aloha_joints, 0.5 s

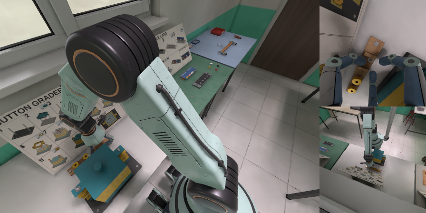R joints -16 22 111 -4 37 -157, 412 127 20, -1 0 -100, -100 7 1, 34, tips 0 -25 133, 21 12 133, -22 13 133. Torso joints 186. Base. Camera 26 150 631, 41 -50 -77, -77 -63 0
[-0.279, 0.391, 1.931, -0.070, 0.653, -2.739, 0.24, 0.000, -0.025, 0.133, 0.021, 0.012, 0.133, -0.022, 0.013, 0.133, 0.186, 0.000, 0.000, 0.000]

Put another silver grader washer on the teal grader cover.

[-0.278, 0.420, 1.935, -0.070, 0.631, -2.810, 0.17, 0.000, -0.019, 0.133, 0.017, 0.010, 0.133, -0.018, 0.010, 0.133, 0.186, 0.000, 0.000, 0.000]
